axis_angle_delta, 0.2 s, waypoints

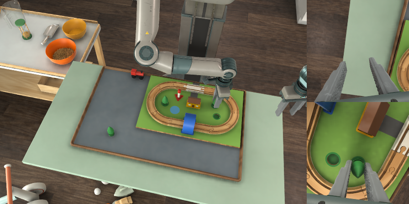R 376 138 51, 0 0 -100, -97 -25 0, 29. L 443 420 167, 0 0 -100, 29 -96 0, 52. Base. Camera 1173 9 1203, -53 -12 -84, -22 98 -1

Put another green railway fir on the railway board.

right position: 0.0 0.0 -0.3; rotation: 0.16 -0.85 0.50 0.1; gripper: 2.3
left position: 0.0 0.0 0.0
base: 0.0 0.0 0.0
